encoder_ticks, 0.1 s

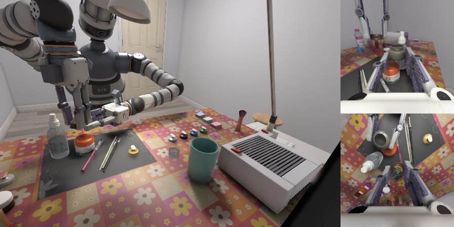R joints 140 15 76 48 113 96 -106, 569 -146 885, 3 5 -100, 68 73 5, 31. L joints 97 29 89 105 136 -15 -66, 493 -122 829, 45 -89 0, -89 -45 0, 38. Torso joints 338. Camera 1002 -150 1076, -76 51 -39, 52 85 9
3641,2224,2910,2594,3330,3139,845,31,3155,2381,3055,3245,3596,1874,1302,38,338

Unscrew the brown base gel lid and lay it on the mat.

3624,2211,2889,2534,3323,3112,986,22,3154,2381,3056,3244,3595,1875,1302,26,338
